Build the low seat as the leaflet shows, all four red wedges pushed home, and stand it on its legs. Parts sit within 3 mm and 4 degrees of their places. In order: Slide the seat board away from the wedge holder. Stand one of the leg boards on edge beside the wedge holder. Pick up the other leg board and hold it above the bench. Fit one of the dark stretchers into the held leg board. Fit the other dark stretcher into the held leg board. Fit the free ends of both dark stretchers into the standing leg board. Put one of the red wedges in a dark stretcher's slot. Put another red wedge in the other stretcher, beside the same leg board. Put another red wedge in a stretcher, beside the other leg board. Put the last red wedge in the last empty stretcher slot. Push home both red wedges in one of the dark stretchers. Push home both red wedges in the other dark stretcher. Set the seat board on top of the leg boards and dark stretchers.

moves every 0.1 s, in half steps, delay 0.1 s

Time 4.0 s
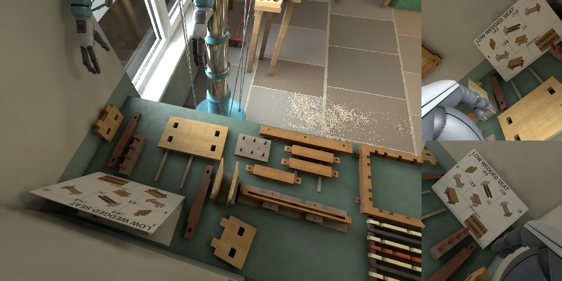C564 R390630402500600500489500401096t515488623i521606624m504606625e399571497 L484628405500600500511500599096t515512623i521394624m504394625e557585452

hold
Lm500502500
Li498500500m500519499
Li496500500m500544485
Li495500500m501556462
Lm502542456
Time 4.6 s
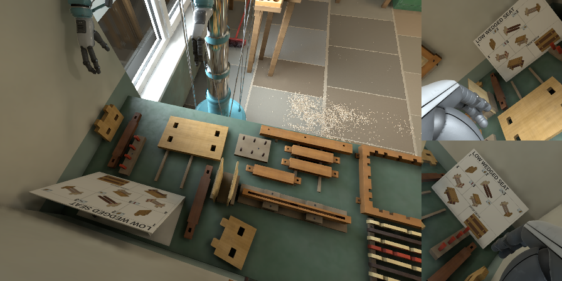C564 R390630402500600500489500401096t515488623i521606624m504606625e399571497 L484628405500600500511500599086t515512623i518395624m504426618e557585452

Li498500500m502519468
hold
Lm500502493
Li499501500m500500495
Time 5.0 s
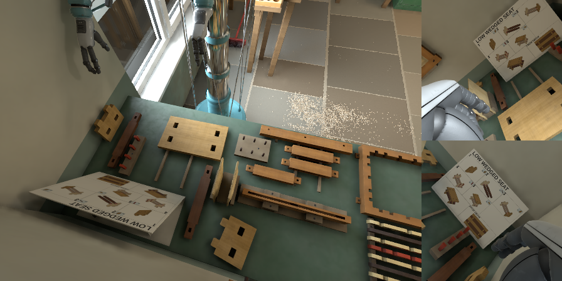C564 R390630402500600500489500401096t515488623i521606624m504606625e399571497 L484628405500600500511500599071t515512623i516395624m506456579e557585452

R515494489503500500500 L519496493500496500500t500494501i499506501
R537486471504502498500 L550492483501492501500t500489501i500511501
R559476453507504498500 L578486473504488501500t500488501i500514501
R574470443508504500500 L597482467504486501500t500487500i500513500
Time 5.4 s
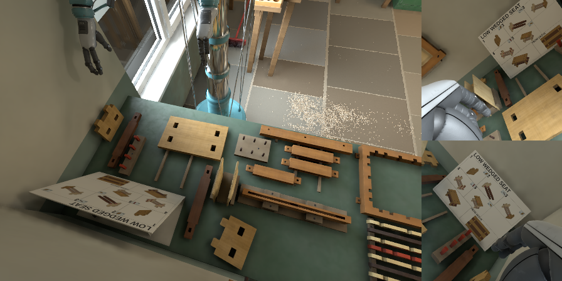C564 R395628398501600502488502401096t515488623i521606624m504606625e400573494 L491627403500600501507499600059t515504624i515404625m506456574e560586452

R578468438508504500500 L604482465503484500500t500488500i500513500e575490495
R578468438510504498500 L604482465503482500500t500487500i500512500
R578468438510504498500 L603482464504482501500t500489500i500506500
R580468438510504498500 L604482465504484501500t500495500i500505500
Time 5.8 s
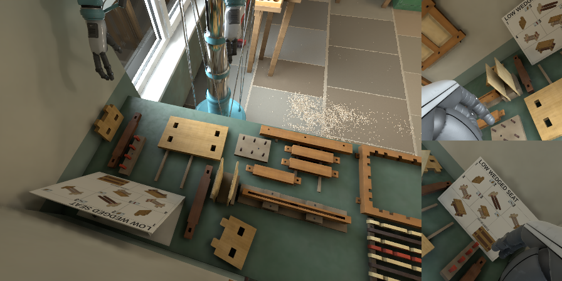C564 R412621385502600509485509402096t515488623i521606624m504606625e407579479 L513623395498600504495496600036t515490624i515420625m506456574e576584452

R580468438510504498500 L606482464503484500500t500497500e572472498
R580468438510504498500 L607482465503484500500t500502500i500501500e571468496
R579468437508504497500 L604480465504482501500t500493499i500508499m500500499e566468498
R580468438508504497500e538484410 L604480465504482501500t500498500i500501500m500501500e562466500
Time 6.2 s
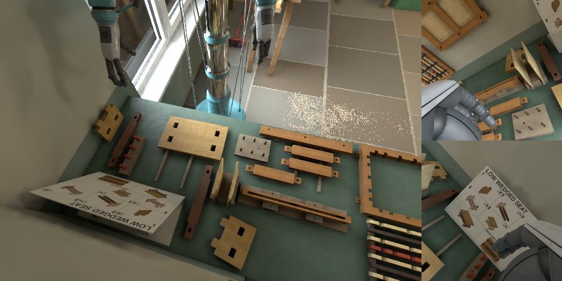C564 R427615374503599516482516403096t515488623i521606624m504606625e416581459 L533619389497600506485494599031t515486624i515422625m506456574e591578452

R579468439510504498500e518468408 L604482465503484500500t500493500i500506500m500500499e561462501
R578468438510504498500e507456406 L604482465503484500500t500501500i500496500m500500501e558458501
R578470438508504497500e509448406 L604482465504482501500i500497500e554458500
R576470440508504497500e515440409 L604482465504482501500e550456499
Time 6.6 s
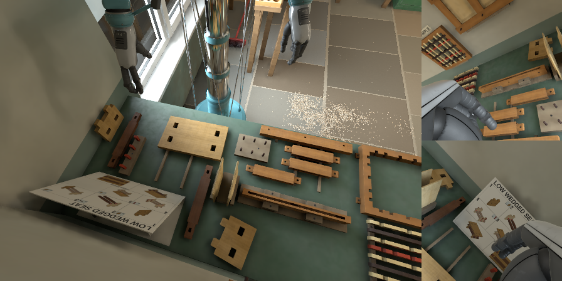C564 R446607359505597524479524405096t515488623i521606624m504606625e422574439 L558615380495600508471491595025t515482624i515425625m506457574e604570452

R568472446507504498500e527444422 L604482465504484501500
R557476455507502498500e541454440 L604480465503484500500
R544482467504502498500 L606480466503482500500
R531488477501502499500 L606482466504482501500
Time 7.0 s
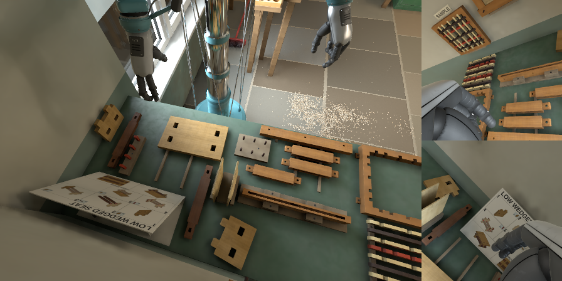C564 R460602348507595529477530407096t515488623i521606624m504606625e428563422 L581611373493599510459488590028t515483624i515423625m506457575e615560452

R516494488 L604482465504484501500
R504496496500500500500 L604480465503484500500
R500500500 L604480465503484500500
L604480465503484500500
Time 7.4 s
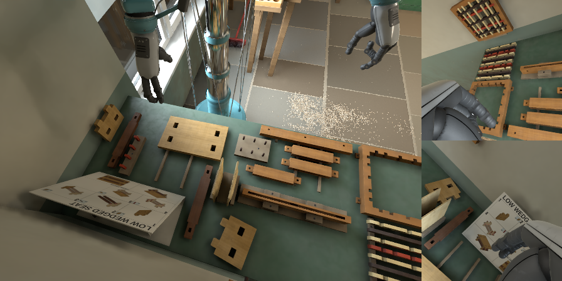C564 R463600346507595530477531408096t515488623i521606624m504606625e432560418 L601607367490599512450485585029t515483624i515423625m506457575e620553450

L604482465503482500500
L604482465503482500500
L604482465503484500500
L604480465503484500500
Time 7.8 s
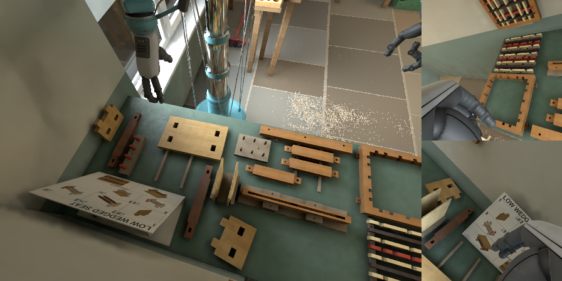C564 R463600346507595530477531408096t515488623i521606624m504606625e432560418 L626603358488598514438482576029t515483624i515423625m506457575e622548445

L595482470503484500500
L581486473503486500500
L561490480501490499500
L542494487501494499500
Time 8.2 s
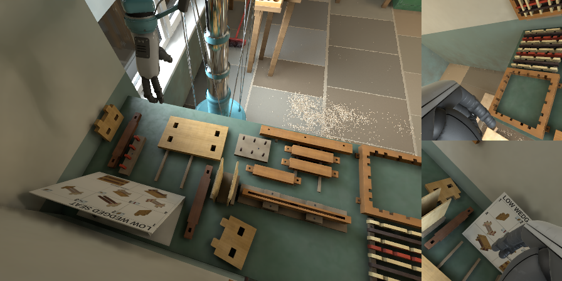C564 R463600346507595530477531408096t515488623i521606624m504606625e432560418 L645599352485598514431479569029t515483624i515423625m506457575e620545435

L524496492
L508498497500498500500
hold
hold
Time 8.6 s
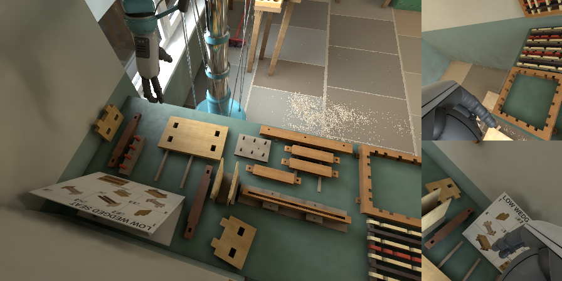C564 R463600346507595530477531408096t515488623i521606624m504606625e432560418 L650598351485598515429479567029t515483624i515423625m506457575e618544430

L500502500
R500504500 L500506500
R501510499e503512500 L500512500e501512501
R500520500e506524500 L500518500e501522501
R500526500e504530501 L500524500e500530500
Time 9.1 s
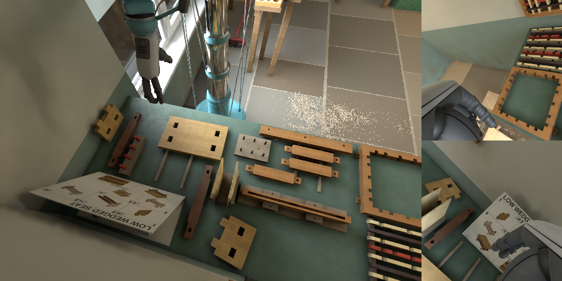C564 R463601346507595530477531408096t515488623i521606624m504606625e433561418 L650600351485598514429479567029t515483624i515423625m506457575e618545430

R500530500e504534501 L500530500e497536500
R500538500e506540503 L500540500e497542500
R500546500e506544503 L499546499e497546500
R499552499e506546503 L500550500e496548499
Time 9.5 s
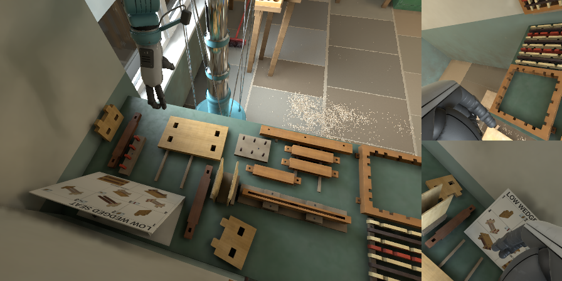C564 R463608346507595530477531408096t515488623i521606624m504606625e434568419 L650606351485598514429479567029t515483624i515423625m506457575e618552430

R500550500e506546503 L500550500e496548499
R500544500e504544501 L500546500e499544499
R500540500e503542500 L500540500e500542500
R500540500e503542500 L500538500e500542500
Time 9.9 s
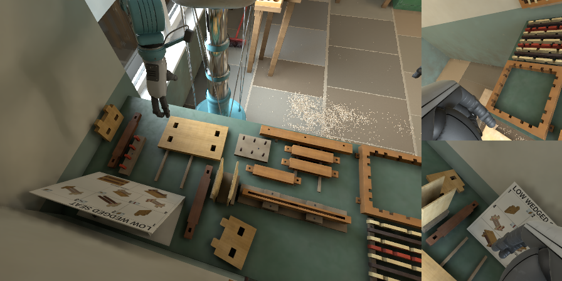C564 R463618346507595530477531408096t515488623i521606624m504606625e435578419 L650616351484598514429479567029t515483624i515423625m506457575e617563430

R500540500e503542500 L500540500e500544500
R500542500e501544501 L500542500e500544500
R500540500e500544500 L500540500e500544500
R500542500e503544500 L500542500e500544500
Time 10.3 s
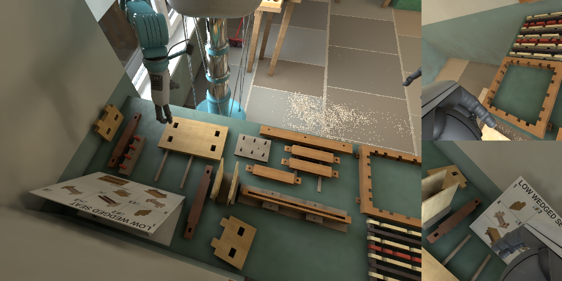C564 R463628346507595530477531408096t515488623i521606624m504606625e435587420 L650626351485598514429479567029t515483624i515423625m506457575e617572430

R500544500e503544500 L500544500e499544499
R500544500e503544500 L501544499e500544500
R500540500e501544499 L500540500e500544500
R500542500e501544499 L500542500e500544500
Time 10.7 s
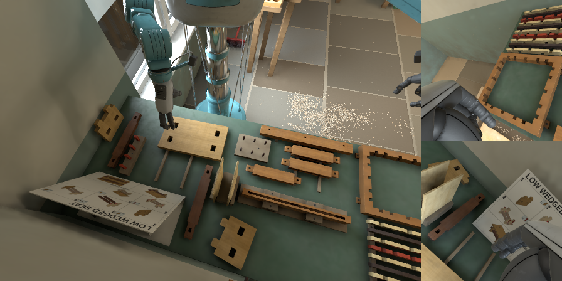C564 R463637346507595530477531408096t515488623i521606624m504606625e436597420 L650635351485598514429479567029t515483624i515423625m506457575e617581429

R500542500e501544499 L500542500e500544500
R500540500e501544499 L500540500e500544500
R500540500e501544499 L500540500e501542501
R500544500e503544500 L500544500e500542500
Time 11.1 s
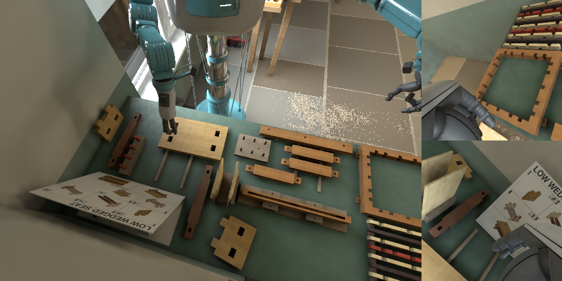C564 R463646346507595530477531408096t515488623i521606624m504606625e436607420 L650644351485598514429479567029t515483624i515423625m506457575e617591429

R500542500e503544500 L500542500e500542500
R500540500e501544499 L500540500e500542500
R500538500e501544499 L500538500e501542501
R500542500e501544499 L500542500e500544500
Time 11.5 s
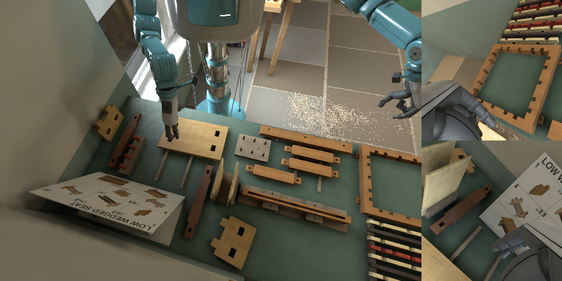C564 R463655346507595530477531408096t515488623i521606624m504606625e436616420 L650653351485598514429479567029t515483624i515423625m506457575e617600429

R501540501e501544499 L500540500e500542500
R500538500e501544499 L500538500e503540500
R500540500e501544499 L500538500e503542500
R500542500e501546499 L500542500e500544500
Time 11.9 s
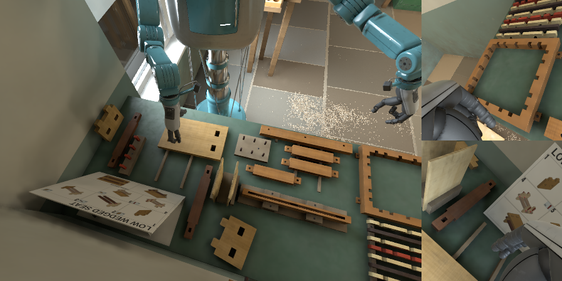C564 R463664346507595530477531408096t515488623i521606624m504606625e436626419 L650662351485598514429479567029t515483624i515423625m506457575e617609430

R500540500e501546499 L500542500e500544500
R500542500e501546499 L500542500e501544501
R500542500e501546499 L500542500e501544501
R500540500e501546499 L500540500e503542500
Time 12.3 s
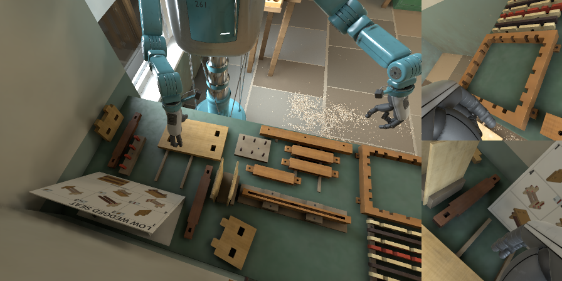C564 R463673346507595530477531408096t515488623i521606624m504606625e437636419 L650671351485598514429479567029t515483624i515423625m506457575e617619430

R500540500e501546499 L500540500e503542500
R500540500e501546499 L500540500e503544500
R500540500e503548497 L500540500e500544500
R500538500e503546497 L500536500e503544500
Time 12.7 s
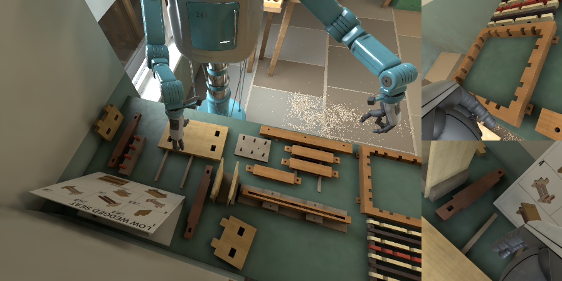C564 R463680346507595530477531408096t515488623i521606624m504606625e437646419 L650678351485598514429479567029t515483624i515423625m506457575e618628430

R500532500e501546496 L500532500e504540501
R500524500e503540494 L500524500e504534501
R500516500e503526497 L500516500e500526500
R500508500e504512498 L500510500e499514499
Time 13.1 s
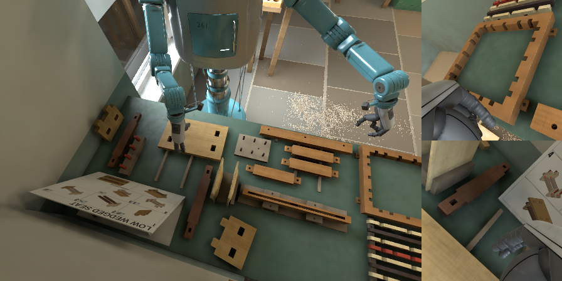C564 R463688346507595530477531408096t515488623i521606624m504606625e437656418 L650686351485598514429479567029t515483624i515423625m506457575e618636430

Re504504501
L500502500
R500502500
hold
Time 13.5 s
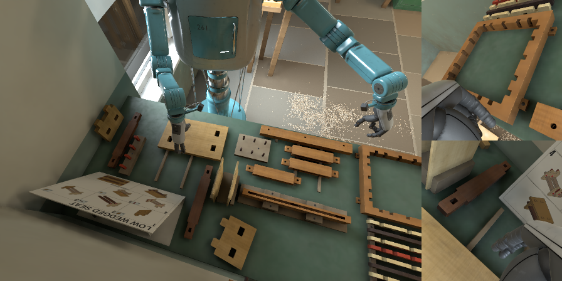C564 R463689346507595530477531408096t515488623i521606624m504606625e438657418 L650687351485598514429479567029t515483624i515423625m506457575e618638430

hold
R500526500e485502502
R501552501e470502503
R499562501e473502506
R499558501e486506509
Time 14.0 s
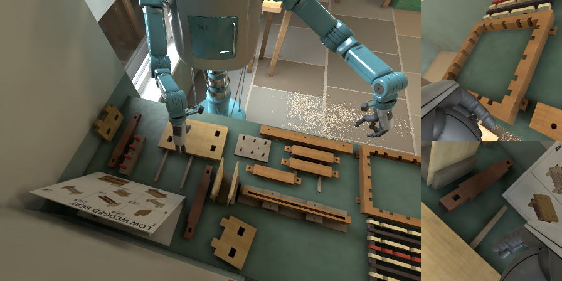C564 R463695346507595530477531408096t515488623i521606624m504606625e435657418 L650687351485598514429479567029t515483624i515423625m506457575e618638430

R502544510
R505528518
R508514526e488512516
R509506532e477510517
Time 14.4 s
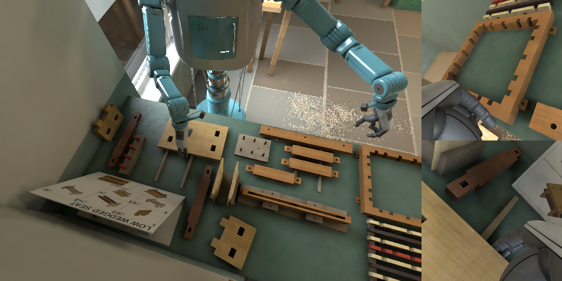C564 R464703347507595530477531408096t515488623i521606624m504606625e433659421 L650687351485598514429479567029t515483624i515423625m506457575e618638430

R512504546e473510518
R514504553i500497501e470510521
R515502554m500497501e470508518
R515504552i500496502e473508518
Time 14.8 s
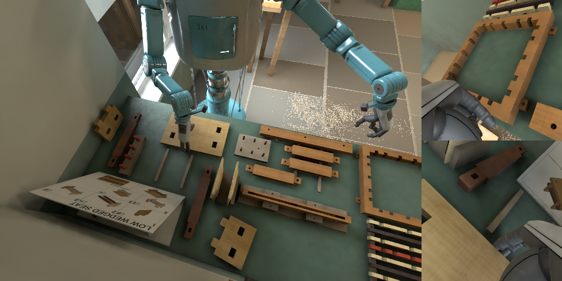C564 R466705356507595529477530408096t515488623i521608623m504608625e427661425 L650687351485598514429479567029t515483624i515423625m506457575e618638430

R513504542e482508516
R510498531m500496501
R502478513i500496501m500497500
R501458499501498499500t500502501i500498501m500499500e492486482
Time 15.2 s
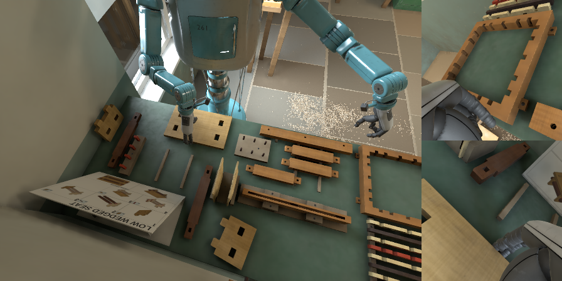C564 R469705365507595529477530408096t515488623i521606624m504606626e423663429 L650687351485598514429479567029t515483624i515423625m506457575e618638430

R513450501496492499500t500508502i500501500m500501500e492484482
R529456516490486499500t500512502e497494494
R547476526484480499500t500513501i500503499
R555496528482474500500
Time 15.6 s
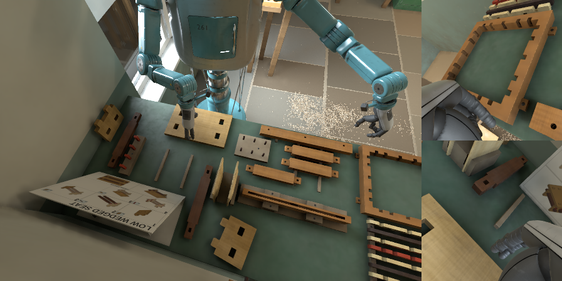C564 R472696367506596526482527405096t515494625i521604625m504606626e422661426 L650687351485598514429479567029t515483624i515423625m506457575e618638430

R558504528479472500500
R559506527479472500500
R559508527479472500500t500501498
R559506527477472498500t500503499
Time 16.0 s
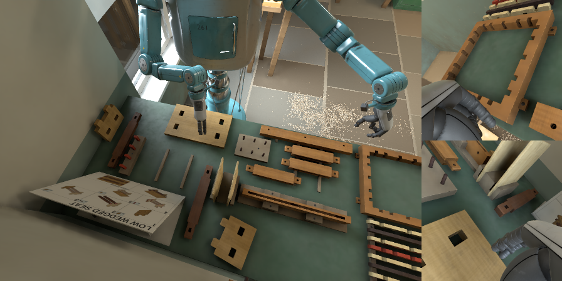C564 R484696372502599512501512401087t515504625i521605624m504606626e423664430 L650687351485598514429479567029t515483624i515423625m506457575e618638430

R558506528479472497500t500505500i500493502m500495500
R554506527480474498500t500501500i500498501m500498500
R541506521484478499500t500503500i500494501m500493500
R528506514490484499500i500491500m500490500
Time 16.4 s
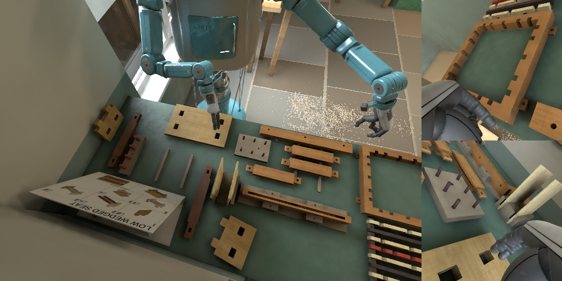C564 R496697377502600497522496402080t515507625i521601626m504603626e425666434 L650687351485598514429479567029t515483624i515423625m506457575e618638430

R515502508i500489500m500489500
Ri500491500m500489500
R500500500500500500500t500501500m500494500
Rt500514499i500494501
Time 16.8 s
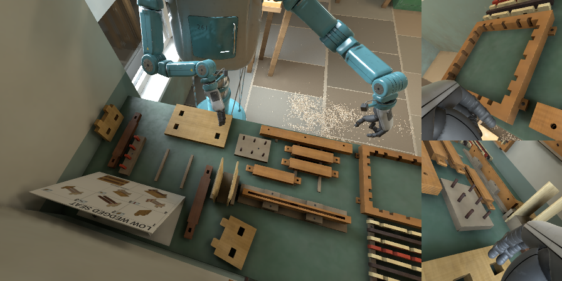C564 R500697379503600492529492405066t515509625i521590626m504592626e425667434 L650687351485598514429479567029t515483624i515423625m506457575e618638430

Rt499500500i500501500m500498500
Rt500497500i500499499m500496499
R499500499i500501499
Ri500498500m500497500
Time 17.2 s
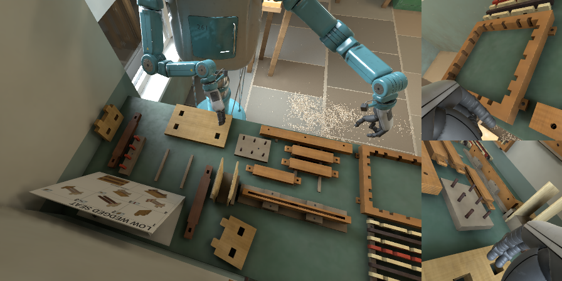C564 R500697379503600492529492405060t515513625i521588626m504587626e425667434 L650687351485598514429479567029t515483624i515423625m506457575e618638430

R500500497t500505500i500498500
Rt501516499i500491500m500495500
R500500500t500500499i500501500m500499500
Rt500494500i500501500m500501500
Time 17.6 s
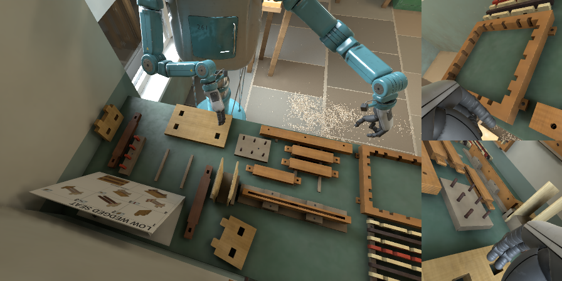C564 R500697379503600492529492405058t515512625i521585626m504584625e425667434 L650687351485598514429479567029t515483624i515423625m506457575e618638430

Ri500502500 B500500497
B502501490
B504503479
B505505467
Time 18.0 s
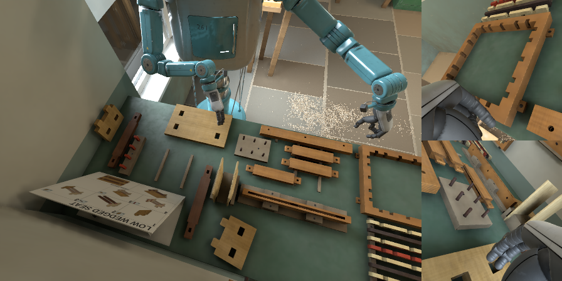C564 R499697379503600492527492404059t515510625i521584626m504584625e425667435 L648687349485598514430479568029t515483624i515423625m506457575e618638428

B507506456
B508507447
B509508440
B511509434
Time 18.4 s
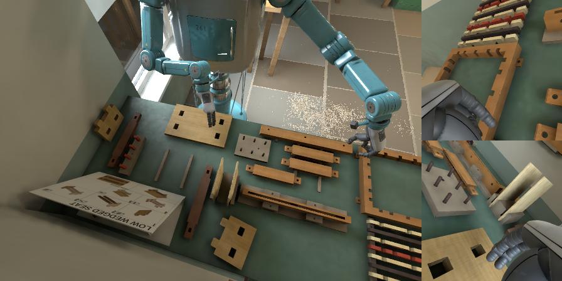C564 R488697376502600492515492401060t515509625i521584626m504584625e422667442 L633687327487598516439479577029t515483624i515423625m506457575e613638410

B512510429
B512510426
B512510425
B512510425
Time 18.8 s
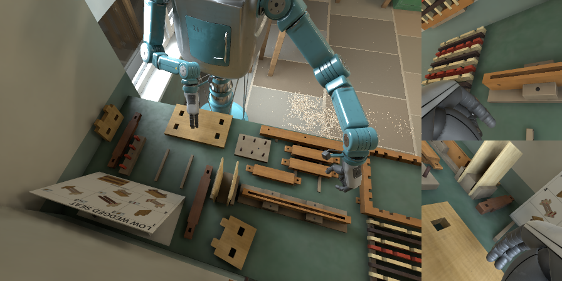C564 R471698375500600492493492401060t515509625i521584626m504584625e421667454 L601687295491598519457479588029t515483624i515423625m506457575e599638381

B512509428
B511509432
B510508438
B509507445
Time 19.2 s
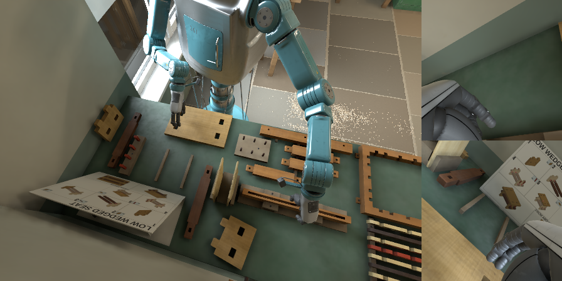C564 R453698378498600492471492405060t515509625i521584626m504584625e421667466 L561687271495598521478479595029t515483624i515423625m506457575e579638354

B507506453
B506505462
B504504473
B502502485
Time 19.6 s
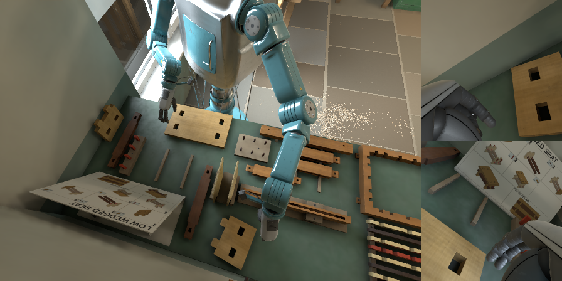C564 R441698383497600492456492410060t515509625i521584626m504584625e423667474 L532687260499598521493479597029t515483624i515423625m506457575e562638340

hold
hold
hold
hold
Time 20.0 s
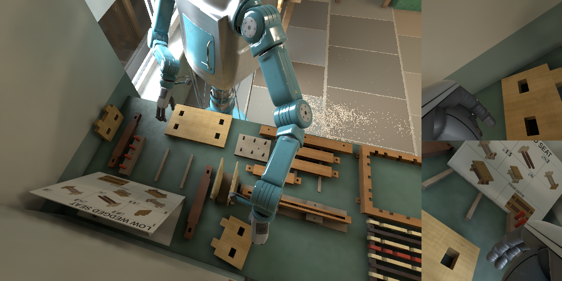C564 R439697384497600492454492412060t515509625i521584626m504584625e424667476 L527687259499598521496479598029t515483624i515423625m506457575e559638338

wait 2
R500498500 L500498500
Re497508497 Le501504499
Re497516494 Le506510497
Re494522492 Le507516495
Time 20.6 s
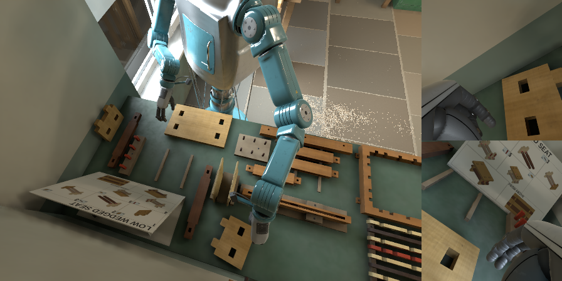C564 R439697384497600493454492412060t515509625i521584626m504584625e424667475 L527687259499598521496479598029t515483624i515423625m506457575e560638338

R500498500e492526488 Le507518495
Re492532485 Le508522494
R500498500e492536482 L500498500e507524493
Re493538481 Le507524493
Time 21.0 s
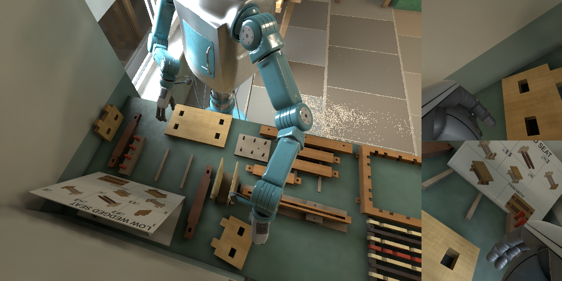C564 R439697384497600492454492412060t515509625i521584626m504584625e422673473 L527687259499598521496479598029t515483624i515423625m506457575e561642337

Re493538478 Le507524493
Re492538476 Le505526491
Re493536475 Le505526491
R500500500e495534476 Le504522493
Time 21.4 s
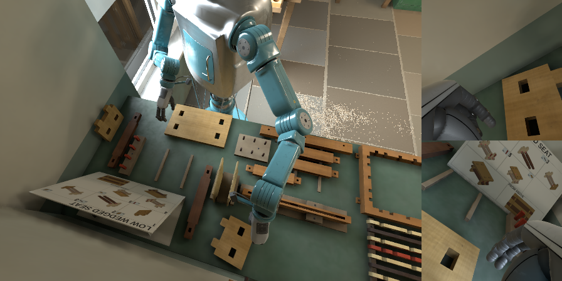C564 R439697384497600492454492412060t515509625i521584626m504584625e421681469 L527687259499598521496479598029t515483624i515423625m506457575e563648335

Re496530478 Le504520493
R500502500e496524480 L500502500e503518494
Re495518485 Le501514496
hold
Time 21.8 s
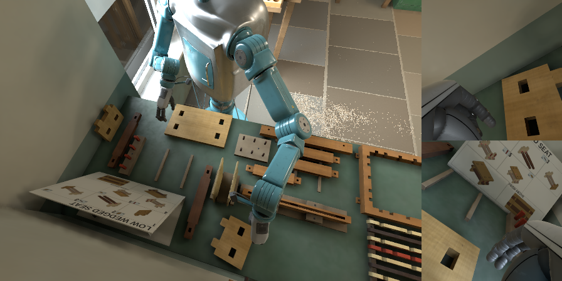C564 R439697384497600492454492411060t515509625i521584626m504584625e420688464 L527687259499598521496479598029t515483624i515423625m506457575e563652333

hold
hold
hold
hold
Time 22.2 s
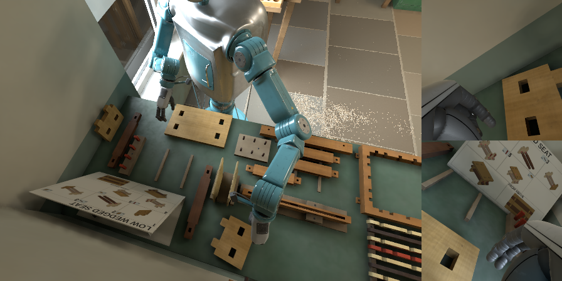C564 R439697384497600492454492411060t515509625i521584626m504584625e419689463 L527687259499598521496479598029t515483624i515423625m506457575e563653333

hold
L477504490498510509500
L452506481495520517500
L439508475493526520500
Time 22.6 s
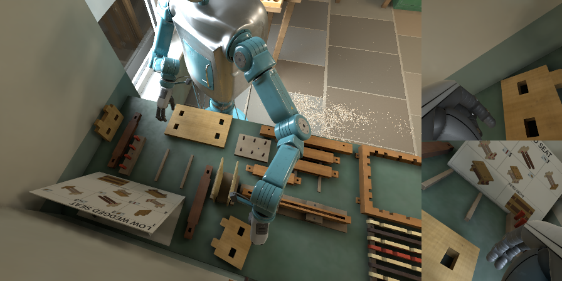C564 R439697384497600492454492412060t515509625i521584626m504584625e419689463 L525687258497598520499480598029t515483624i515423625m506457575e562654333

L436506472491528522500
L435506471491528525500
L435508474491528525500
L435510474491528525500
